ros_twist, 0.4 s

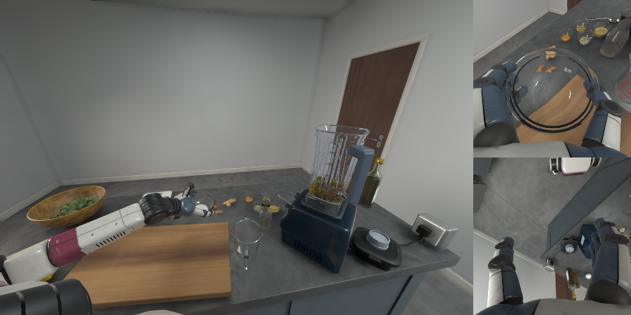R 444 -241 486, 0 0 -100, 0 100 0, 126, tips 0 -75 145, 23 74 147, 0 74 147, -23 74 147. L 499 513 161, 86 8 -50, -4 -97 -23, 112, tips 0 65 145, 23 -63 146, 0 -65 147, -23 -50 147. Camera 116 54 600, 76 54 -36, 58 -82 0

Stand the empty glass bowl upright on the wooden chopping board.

right_twist: {linear: {x: 0.000, y: 0.000, z: 0.000}, angular: {x: 0.00, y: 0.00, z: 0.00}}
right_gripper: {position: 0.126}
right_thumb: {thumb_x: 0.000, thumb_y: 0.000, thumb_z: 0.000}
right_index: {index_x: 0.000, index_y: 0.000, index_z: 0.000}
right_middle: {middle_x: 0.000, middle_y: 0.000, middle_z: 0.000}
right_ring: {ring_x: 0.000, ring_y: 0.000, ring_z: 0.000}
left_twist: {linear: {x: -0.114, y: -0.027, z: -0.165}, angular: {x: -0.41, y: 0.02, z: 0.12}}
left_gripper: {position: 0.098}
left_thumb: {thumb_x: 0.000, thumb_y: 0.000, thumb_z: 0.000}
left_index: {index_x: 0.000, index_y: 0.000, index_z: 0.000}
left_middle: {middle_x: 0.000, middle_y: 0.000, middle_z: 0.000}
left_ring: {ring_x: 0.000, ring_y: 0.000, ring_z: 0.000}
